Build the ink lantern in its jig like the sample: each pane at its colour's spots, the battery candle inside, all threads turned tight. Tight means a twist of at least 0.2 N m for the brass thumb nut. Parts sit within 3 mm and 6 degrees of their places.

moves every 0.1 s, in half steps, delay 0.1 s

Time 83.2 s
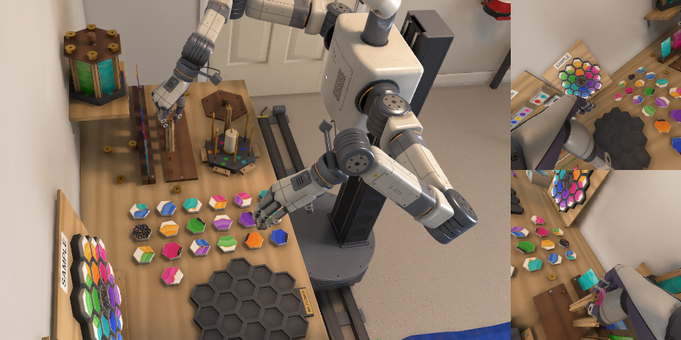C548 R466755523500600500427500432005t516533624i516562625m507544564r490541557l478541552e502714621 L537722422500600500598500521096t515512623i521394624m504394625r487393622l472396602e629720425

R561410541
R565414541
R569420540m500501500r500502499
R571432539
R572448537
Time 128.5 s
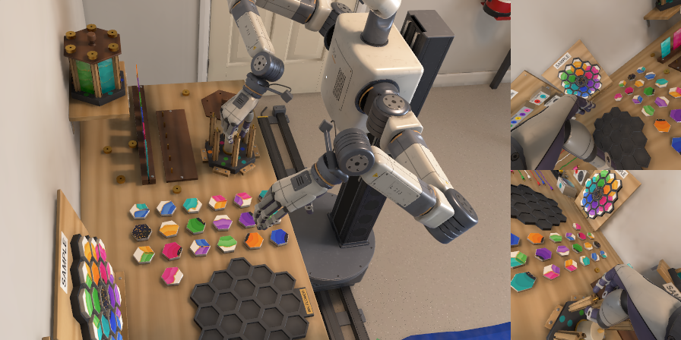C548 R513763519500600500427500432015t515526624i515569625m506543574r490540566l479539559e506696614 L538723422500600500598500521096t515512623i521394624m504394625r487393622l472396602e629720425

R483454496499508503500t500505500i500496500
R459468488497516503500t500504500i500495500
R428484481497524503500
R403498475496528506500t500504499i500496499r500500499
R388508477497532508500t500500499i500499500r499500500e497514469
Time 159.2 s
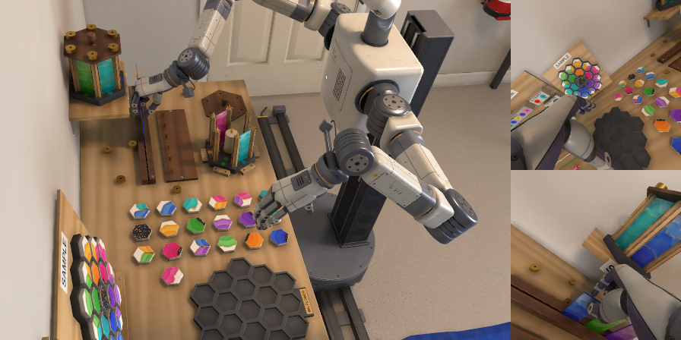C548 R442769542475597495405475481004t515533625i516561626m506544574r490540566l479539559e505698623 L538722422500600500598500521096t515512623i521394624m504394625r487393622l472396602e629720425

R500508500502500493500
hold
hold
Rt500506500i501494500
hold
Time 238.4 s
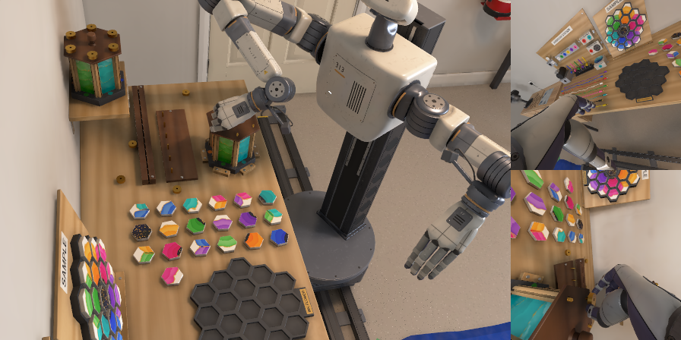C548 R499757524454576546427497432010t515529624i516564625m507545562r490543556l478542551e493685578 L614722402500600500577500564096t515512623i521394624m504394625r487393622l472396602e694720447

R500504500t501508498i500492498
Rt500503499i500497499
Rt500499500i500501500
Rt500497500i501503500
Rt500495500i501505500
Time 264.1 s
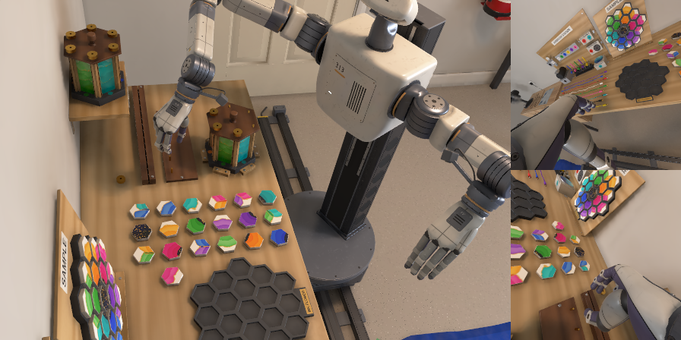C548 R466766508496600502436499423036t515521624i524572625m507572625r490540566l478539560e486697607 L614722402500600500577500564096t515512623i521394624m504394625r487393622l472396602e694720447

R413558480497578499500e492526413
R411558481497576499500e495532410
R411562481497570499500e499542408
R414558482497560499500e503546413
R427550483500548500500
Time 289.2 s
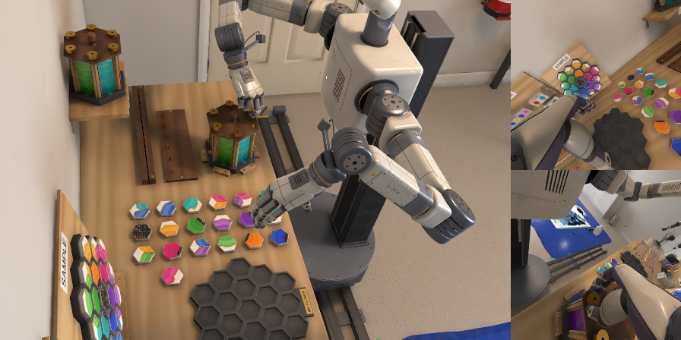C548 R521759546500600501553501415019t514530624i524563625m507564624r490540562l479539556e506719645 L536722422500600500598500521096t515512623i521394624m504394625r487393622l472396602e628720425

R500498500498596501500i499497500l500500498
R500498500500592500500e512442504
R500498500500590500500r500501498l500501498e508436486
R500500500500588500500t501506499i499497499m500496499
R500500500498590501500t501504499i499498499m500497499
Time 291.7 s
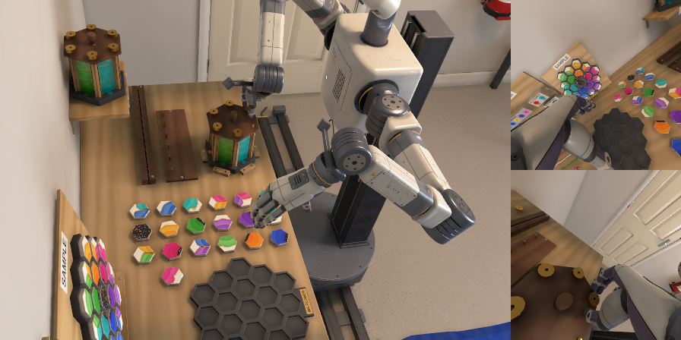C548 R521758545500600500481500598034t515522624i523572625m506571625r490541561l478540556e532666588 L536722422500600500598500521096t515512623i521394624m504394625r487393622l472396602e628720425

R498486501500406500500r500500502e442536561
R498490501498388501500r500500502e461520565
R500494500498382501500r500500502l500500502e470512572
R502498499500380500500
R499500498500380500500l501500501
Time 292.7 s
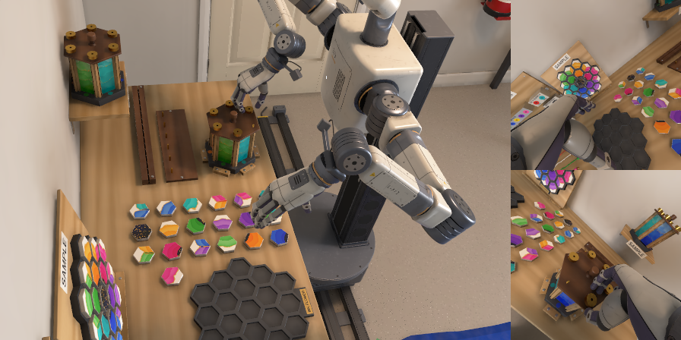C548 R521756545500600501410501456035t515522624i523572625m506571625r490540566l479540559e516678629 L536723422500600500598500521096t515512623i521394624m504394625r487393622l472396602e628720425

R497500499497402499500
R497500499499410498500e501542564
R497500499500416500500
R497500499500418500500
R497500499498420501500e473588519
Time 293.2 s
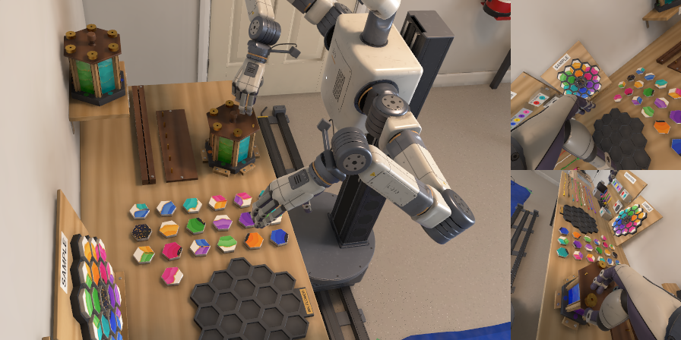C548 R521756545500600501472501404035t515522624i523572625m506571625r490540566l479540559e515690649 L536722422500600500598500521096t515512623i521394624m504394625r487393622l472396602e628720425

R498500501499416498500e461622500
R499502503500404500500e457644478
R498502501500392500500
R499502498500386500500
R501502497500380500500t500507500i500495500m501496500
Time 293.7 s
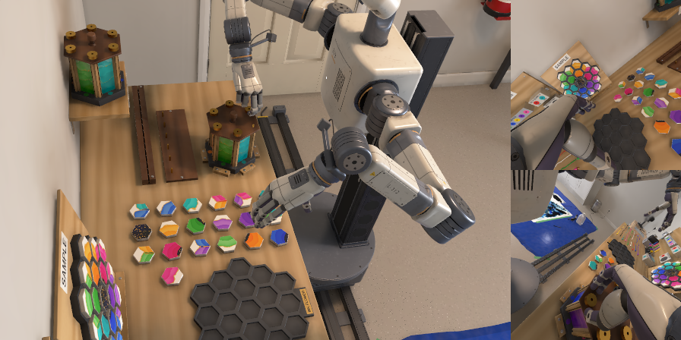C548 R521756546500600500539500408035t515522624i523572625m506571625r490540566l479540559e507716646 L536722423500600500598500521096t515512623i521394624m504394625r487393622l472396602e628720425

R502508499500378500500t500509500
R500514500500380500500t500504500m500496500e480520394
R499514498501400502500t500503500i500495500m500496500e490506407
R501512497501432502500t500498500m500496500e494498436
R502508499503488501500i500498500m500498500
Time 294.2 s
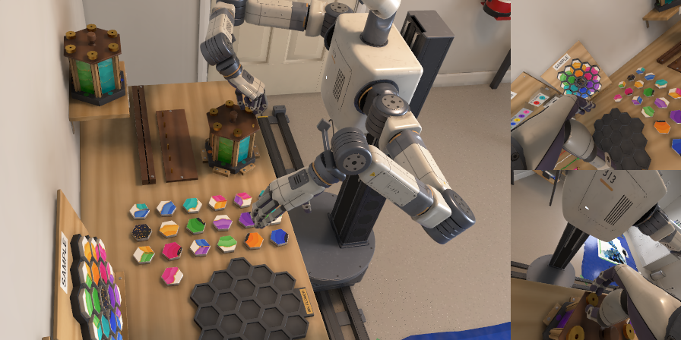C548 R521758545501600499600499490024t515527624i523566625m506567625r490540566l479540559e502724623 L536722422500600500598500521096t515512623i521394624m504394625r487393622l472396602e628720425

R501504502503540501500t500504499
R499500503501584502500t501509498i500499499m500499499r500500497l500500498
R499500503501608502500t501511498i500498499m500498499e514490602
R501500502500622500500t501510498i500496499m500497499r500500497l501500497
R502500499500620500500m500496499r500500497
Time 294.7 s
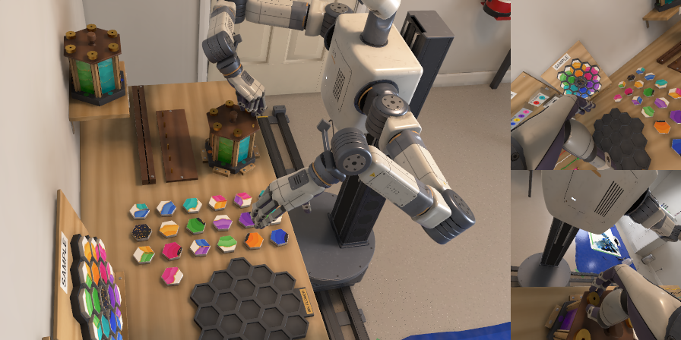C548 R521759545500600501590500456020t514530624i524564625m506564625r490540564l479540558e503724632 L536723422500600500598500521096t515512623i521394624m504394625r487393622l472396602e628720425

R502500499498614501500l501501498e528456584
R500498500498608501500t503508498i499496499m500495498r500500497l500500498e529436568
R500498500498602501500i499497499r500500497l500500498
R502500499498594501500t503505499m500497499l500500498
R502500499500590500500t502507499r500501497l500501498e511440502
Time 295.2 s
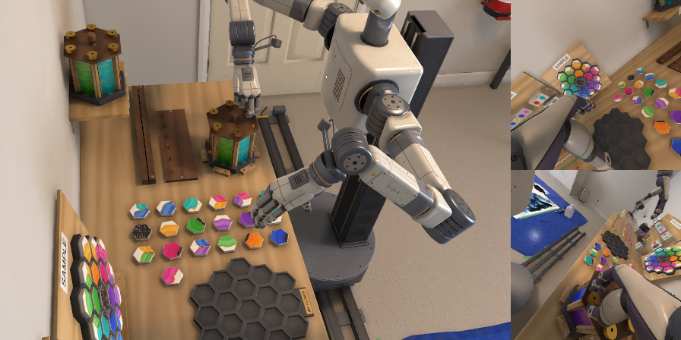C548 R521759546500600501516501401018t514530624i524563625m507564625r490540560l479540554e509712650 L537722422500600500598500521096t515512623i521394624m504394625r487393622l472396602e628720425

R502498499500590500500t502508498i499496499m499496499l500501498e507434480
R501498497500588500500
R501500497500592500500r500501499l500501498
R499500498500602500500
R499500498501612502500t503508498r499501499e485452390
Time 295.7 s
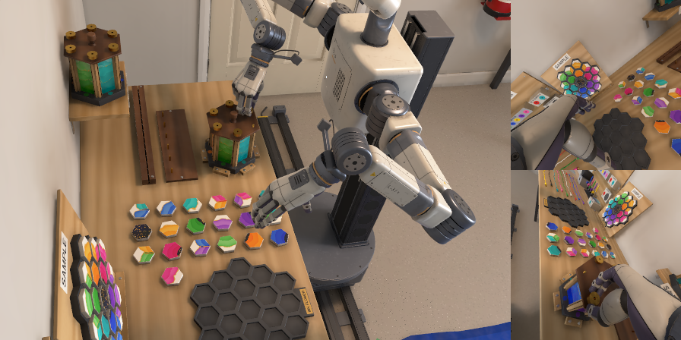C548 R521759546501600500444501417018t514530624i524563625m506564625r490541557l478541552e510700645 L536722422500600500598500521096t515512623i521394624m504394625r487393622l472396602e628720425

R499500498501618502500r499501499
R499498498503622501500e501456363
R500500500502624499500
R500500500503622501500e524454379
R500500500503624501500e544434391
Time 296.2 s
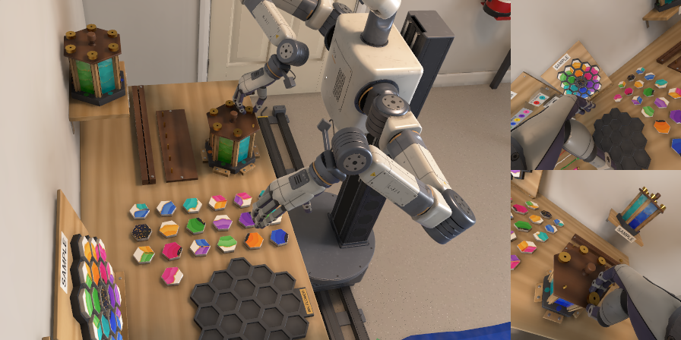C548 R521759545500600499400500501018t514530624i524563625m506563625r490542556l478542551e509690617 L537723422500600500598500521096t515512623i521394624m504394625r487393622l472396602e628720425

R500498500504622499500e557424403
R500498500502614499500e547448426
R500500500502604499500r500501500e528476446
R501500502502592499500t501504499i500498499m500499499e554450447
R501500502502580499500t500499500i500501500m500501500r500499500e588422440
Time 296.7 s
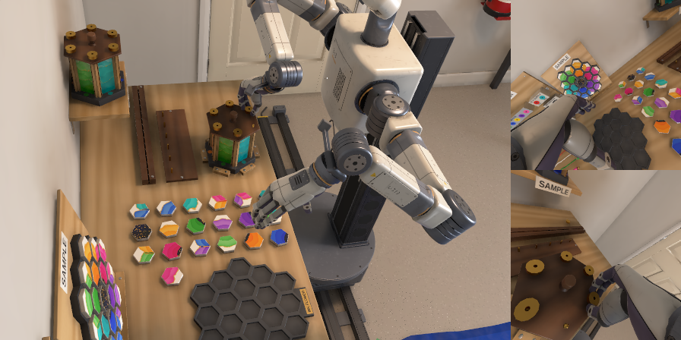C548 R521759545500600500446500584018t515530624i524563625m506563625r490542556l478542551e519677596 L537723422500600500598500521096t515512623i521394624m504394625r487393622l472396602e628720425

R500498500500556500500t500498500i500503500m500503500r500499500e585430448
Rt501496500i500505500m500505500
R498500501499506498500t501494500i500507500m500507500r500499502l500499502
Rr500499504l500499503
Rm501504501l501498506
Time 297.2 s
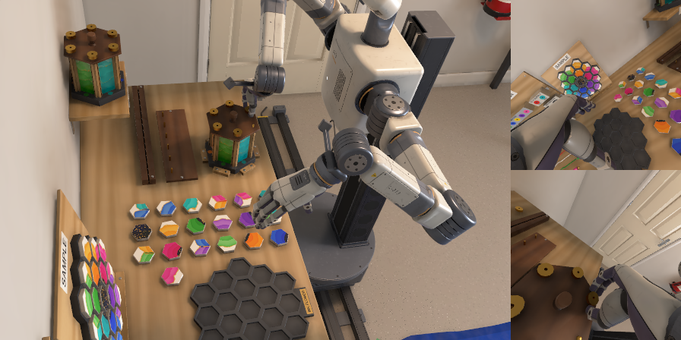C548 R521758545500600500483500599027t514526624i524568625m506567624r490542556l478541551e532666587 L537722422500600500598500521096t515512623i521394624m504394625r487393622l472396602e628720425

R502498499500494500500r500499506l500500504
R502494499500472500500l500500502e483508517
R500490500500444500500r500500504l500500502e457526538
R498488501500412500500r500500502e439540558
R498488501500392500500r500500502e454526565
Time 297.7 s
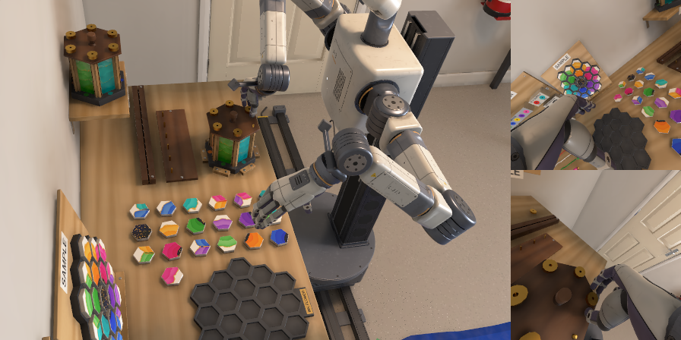C548 R521758545500600500466500594034t514522624i524572625m506571625r490540564l478540556e528668591 L537723422500600500598500521096t515512623i521394624m504394625r487393622l472396602e628720425

R500492500500382500500l500500502e467516571
R502496499500380500500
R502500499498378501500
R500500500498378501500l501499501
R498500501500378500500e480526621
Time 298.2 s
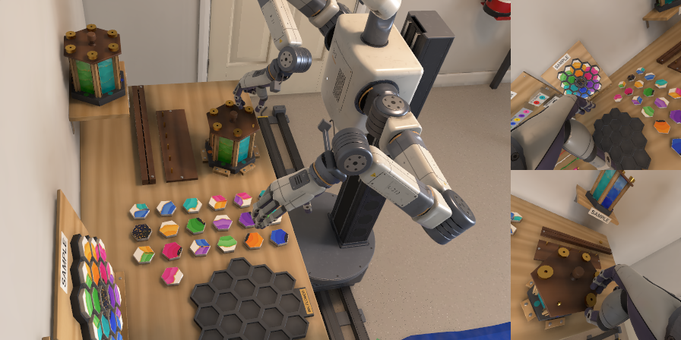C548 R521756545500600500403500524034t514522624i524572625m507571625r490540566l478540559e519673610 L537722422500600500598500521096t515512623i521394624m504394625r487393622l472396602e628720425

R498500501500380500500
R501500502500384500500e489548627
R500500500498388501500
R498500501498398501500e503548595
R497500499499408498500
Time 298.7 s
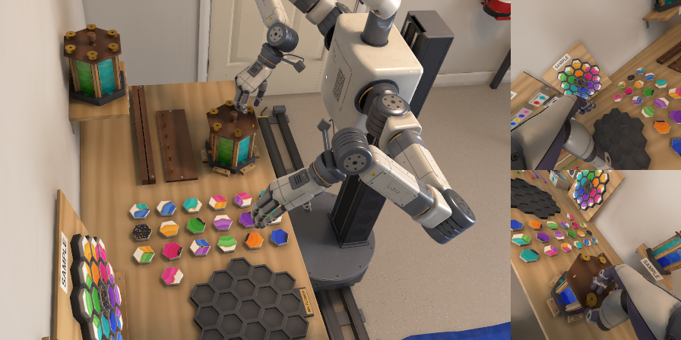C548 R522756545500600501428500430034t514522624i524572625m507571625r490540566l479539560e515683639 L536722422500600500598500521096t515512623i521394624m504394625r487393622l472396602e628720425

R497500499499416498500
R497500499499416498500
R497500499498418501500e476580522
R497500499500416500500e464612506
R498502501500408500500e458638480
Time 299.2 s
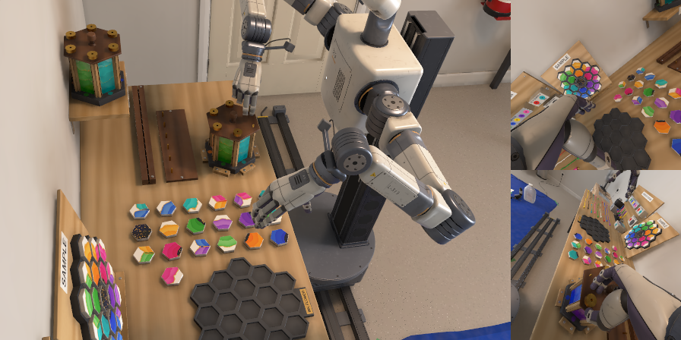C548 R521756545500600500495500400034t514522624i524572625m507571625r490540566l479539560e514695651 L537722422500600500598500521096t515512623i521394624m504394625r487393622l472396602e628720425

R498502501500396500500e462622457
R500502500500386500500
R502502499500380500500t501503500i500498500m500496500
R502506499500376500500t501504500i500491500m500495500
R499512498500378500500m500495500e479520390
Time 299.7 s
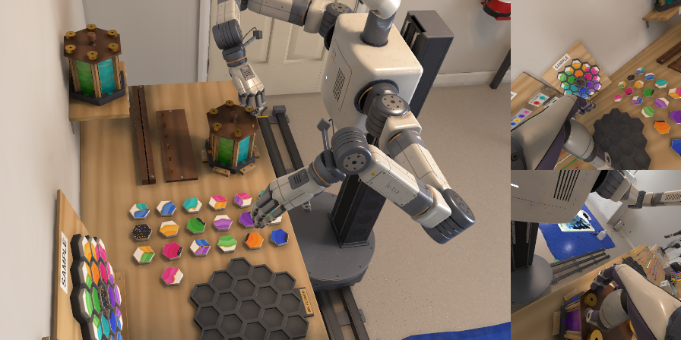C548 R521756546500600500567500425034t514522624i524572625m507571625r490540566l479539560e505721639 L536722422500600500598500521096t515512623i521394624m504394625r487393622l472396602e628720425

R499514498502394499500t500503500i500496500m500495500e487508400
R499512498503418501500t500503500i500497500m500495500e494500423
R500510500501470502500e499502475
R500504500501526502500t500499500i499500500m500499500e500496523
R499502503501576502500t500504499i499499499m500499499r500500499l500500499
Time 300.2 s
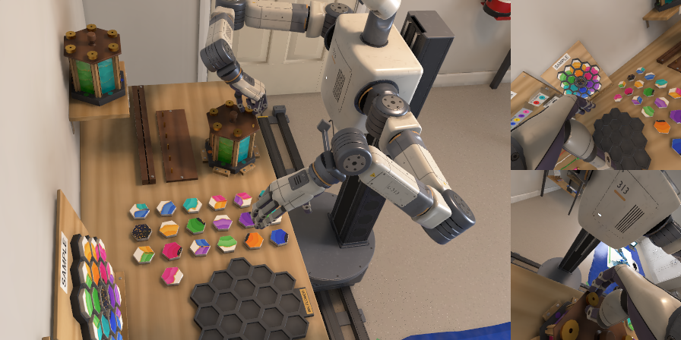C548 R521758545501600500600499502021t515527624i524563625m507563625r490540566l479539560e502724620 L536723422500600500598500521096t515512623i521394624m504394625r487393622l472396602e628720425

R499500503501604502500t501508498i499497499m500497498r500500497l500500497
R499500503500618500500t501509498l501500497e519484604
R500500500500622500500i500496499m499494498r500500497
R500500500498616501500r500500497l501501497
R500498500498608501500i499496499e528444573
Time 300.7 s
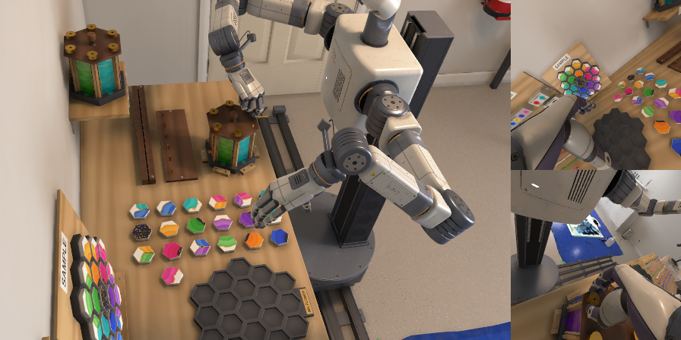C548 R521759546500600501569501428019t515529623i524563625m507564625r490540563l479539557e505721640 L536723422500600500598500521096t515512623i521394624m504394625r487393622l472396602e628721425

R500498500498602501500r500500497
R500498500498598501500r500501497l500500498
R500500500498592501500l500500498
R500498500500590500500r500501498l500500498e508438488
R500498500500590500500r500501498l500501498
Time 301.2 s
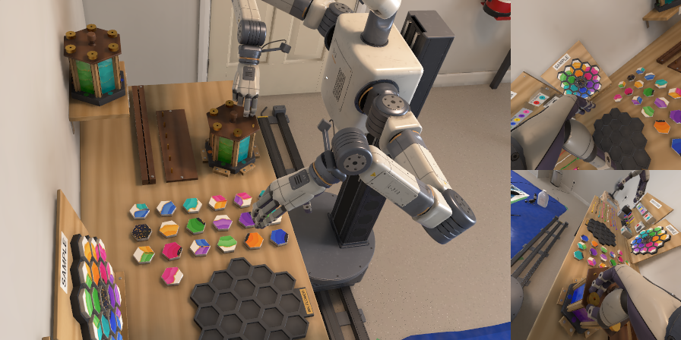C548 R521759545500600500491500400018t515529624i524563625m506563625r490540559l479540553e510708651 L537723422500600500598500521096t515512623i521394624m504394625r487393622l472396602e628720425

R500500500501588502500
R500500500500598500500e489456427
R500500500500608500500i499495499r499501499l500501499
R500500500500616500500
R500498500501620502500e498458366
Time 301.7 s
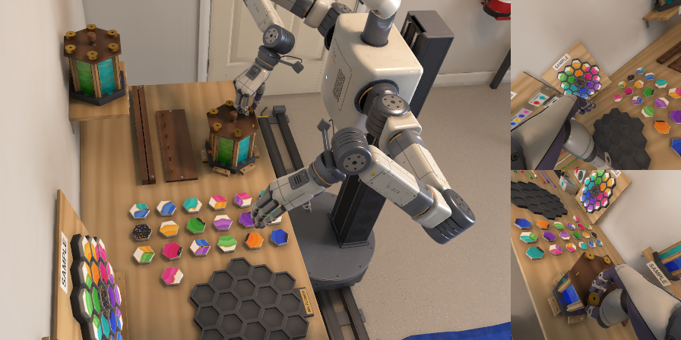C548 R521759545500600500427500431018t515529624i524563625m506563625r490541557l478541551e509696637 L536722422500600500598500521096t515512623i521394624m504394625r487393622l472396602e628720425

R500500500500622500500
R502500499502622499500e521456376
R502500499502622499500e538438389
R503500501502622499500e554426402
R503498501500616500500e551440422
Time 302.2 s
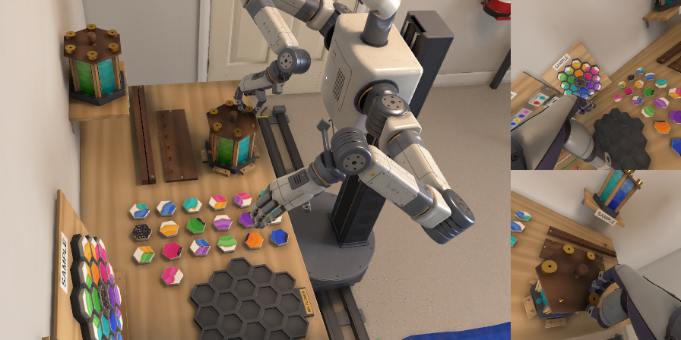C548 R521759545500600500404500526018t515529624i523562625m506562625r490542556l478542551e512685607 L536722422500600500598500521096t515512623i521394624m504394625r487393622l472396602e628720425

R502498499500606500500
R503500501502594499500t500504499i499497499m500498499r500501500e543462449
R503500501501582497500t500501500i500499500m500499500r500501500e579428444
R502498499500564500500t500498500i500502500m500502500r500499500e591422446
R502498499498534501500t501497500i500504500m500504500r500499500
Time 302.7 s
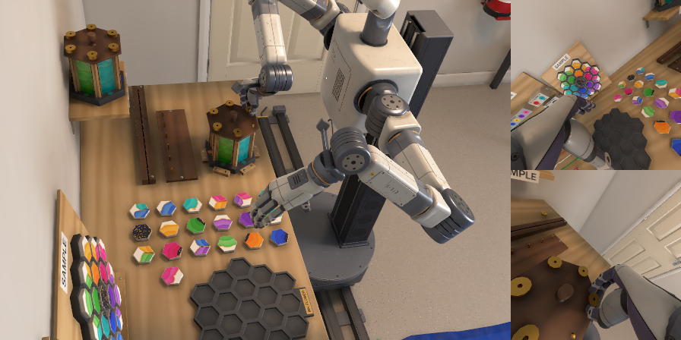C548 R521759546500600501468499595019t514528624i523562625m506562625r490542556l478542551e525671591 L536723423500600500598500521096t515512623i521394624m504394625r487393622l472396602e628720425

Rt501494500i500508500m500508500r500499501l500499501e517488489
Rt500495500i500508499r500498503
Ri500506500r500499506l500499504
Ri500502500l501499503
R502496499500482500500t500499501m501501500r500500503l501499506e484508515
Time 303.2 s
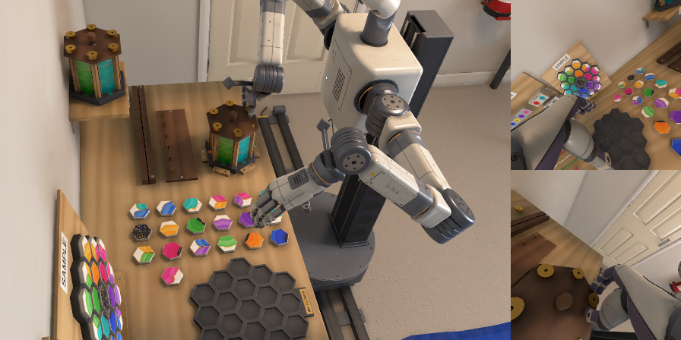C548 R521759546500600500483500599034t515523624i524572625m506571625r490540559l478541552e532666587 L536722423500600500598500521096t515512623i521394624m504394625r487393622l472396602e628720425

R500490500500458500500r500500502e463522531
R500488500500426500500r500500502l500499504e437542554
R498488501500404500500r500500502l500500502e448534559
R500492500500394500500r500500502
R500494500500390500500r500500502e480504566
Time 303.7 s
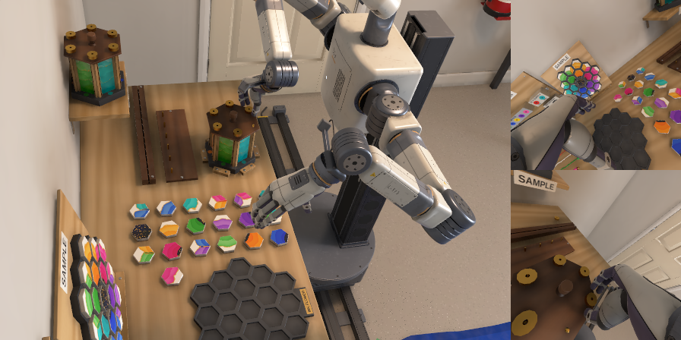C548 R521757545500600500442500581035t515522625i524572625m507572625r490540564l478539559e523672596 L536723422500600500598500521096t515512623i521394624m504394625r487393622l472396602e628720425

R502498499500390500500
R500500500498388501500
R498500501498388501500
R500500500500390500500e482524610
R500500500500388500500
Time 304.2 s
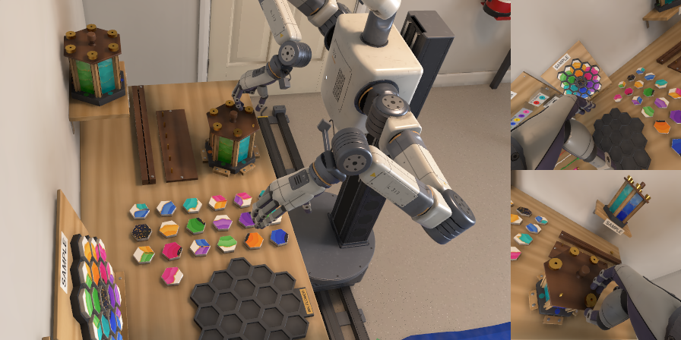C548 R521756545500600500400500500035t515522625i524572625m507572625r490540566l478539559e518674616 L536723422500600500598500521096t515512623i521394624m504394625r487393622l472396602e628720425

R500500500500390500500e489546622
R499500503500394500500
R499500503500398500500e501548596
R498500501499406498500
R497500499499414498500
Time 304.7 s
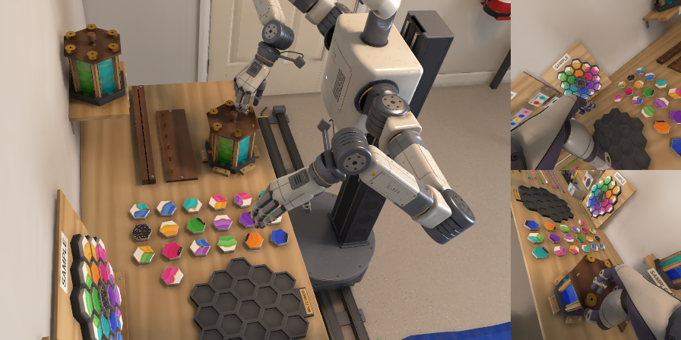C548 R521756546499600501440501420035t515522625i524572625m507572625r490540566l478540559e515685643 L536722422500600500598500521096t515512623i521394624m504394625r487393622l472396602e628720425

R497500499499418498500
R497500499497418499500e480574521
R499500498498416501500e466608507
R498504501500412500500t500506500i500493500m500495500e461626487
R498510501500402500500i500490500
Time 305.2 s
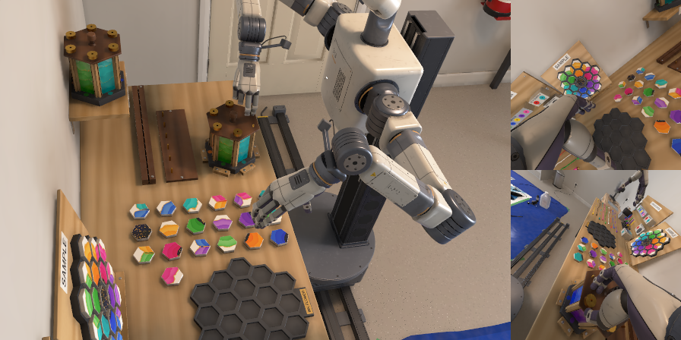C548 R521756545500600500507500400035t515522625i524572625m507572625r490540566l478540559e512701651 L537722422500600500598500521096t515512623i521394624m504394625r487393622l472396602e628720425

R500514500500398500500t500506500i500495500m500495500
R501514497500410500500t500506500i500496500m500495500
R501510497500436500500t500503499m500498500
R500506500500486500500t501507498i499496499m500497499r500501498l501500499
R500502500500536500500t501510497i499496499m499497498r500500497l501500497e509488529
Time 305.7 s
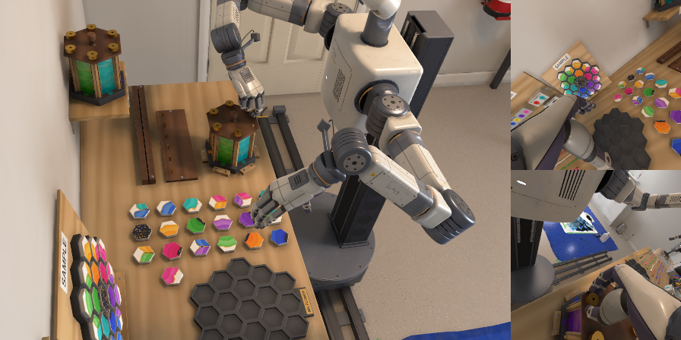C548 R521758545500600500573500431021t515528625i524564625m507564625r490540566l478539559e505719640 L536723422500600500598500521096t515512623i521394624m504394625r487393622l472396602e628720425

R501502502501576502500
R500500500501596502500t501510498i499495499m500497499r500500497e526446561
R502500499498596501500r500500497l500500498e533408545
R502500499498588501500t502509498l500500498e535386525
R502500499500584500500r500500497l500501498
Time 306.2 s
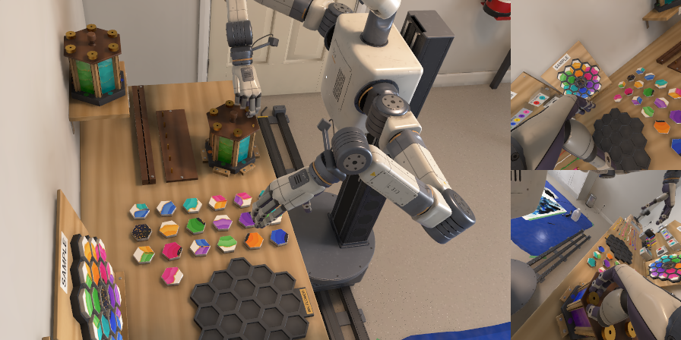C548 R521759546500600501525501403018t514530624i523563625m506563624r490540562l479540556e509709650 L536722423500600500598500521096t515512623i521394624m504394625r487393622l472396602e628720425

R500500500500582500500
R500500500500580500500t503509498r500501497l500501498
R500500500500584500500e502454461
R499500498500590500500
R501500497500600500500i499494498r500501499l500501498e492456419
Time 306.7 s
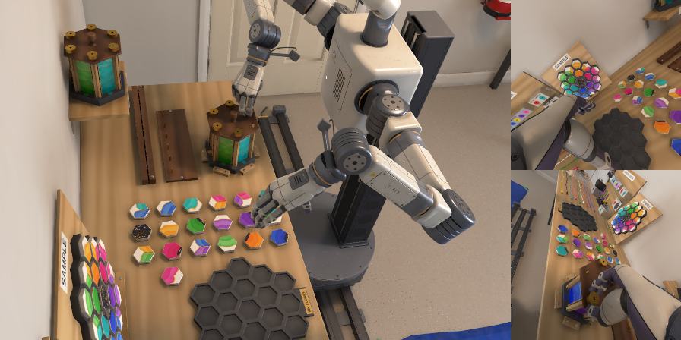C548 R521759546500600501457501410019t514530624i523563626m507564625r490541558l478541553e514691647 L536722422500600500598500521096t515512623i521394624m504394625r487393622l472396602e628720425

R501500497500606500500
R499500498500612500500e501452382
R499500498500612500500r499501499
R499500498500612500500e513468379
R499500498502612499500
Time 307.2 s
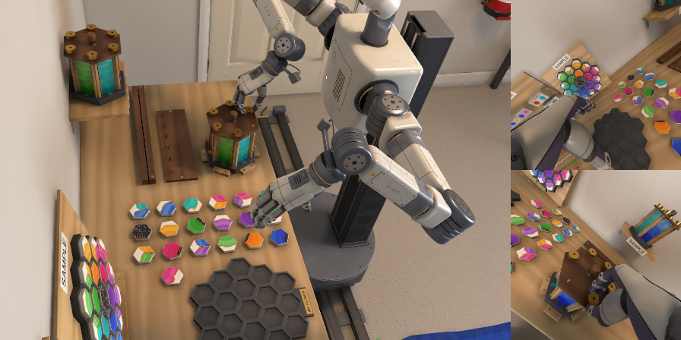C548 R521759546500600500403500477018t514529624i523563625m507563625r490542557l478542551e514681623 L536722422500600500598500521096t515512623i521394624m504394625r487393622l472396602e628720425

R500500500502608499500t502506498i500497499m500498499
R500500500502590499500t500502500i500499500m500499500
R500500500502566499500t500499500i500502500m500502500
R500500500502538499500t500497500i500504500m500504500
Rt501494500i500508500m500507500r500499501l500500501
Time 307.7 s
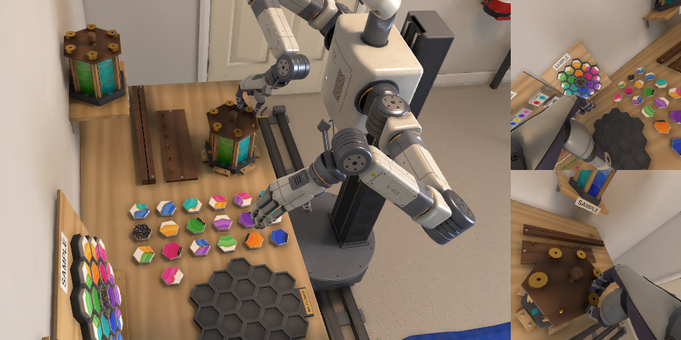C548 R521759545500600500416500554021t513528625i524563625m507564625r490542556l478542551e516679602 L536723422500600500598500521096t515512623i521394624m504394625r487393622l472396602e628720425

Rt502493499r501499504l500498504
Rt501496500m500504500l500499503
R502500499499498498500m500502500r500499507l501498505
R502496499499482498500l500500503
R500490500500460500500r500499504l500500503e502488527
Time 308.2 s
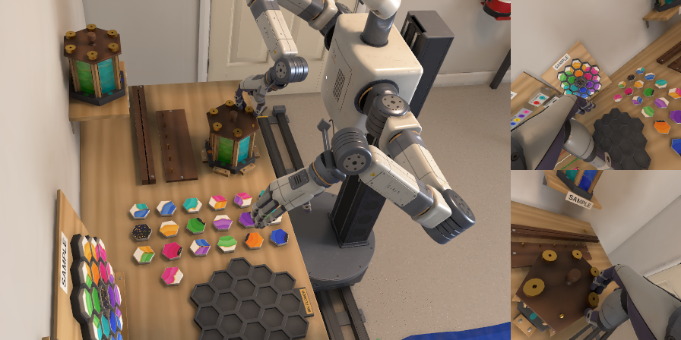C548 R521759545500600501420500560034t515521624i524571625m507571625r490541561l478540555e516679601 L536722422500600500598500521096t515512623i521394624m504394625r487393622l472396602e628720425

R498486501498434501500r500500502l500500502e500486549
R501486502498412501500r500500502e495494575
R501490502500396500500e488508597
R501496502500392500500l501500501e486522608
R498500501500392500500
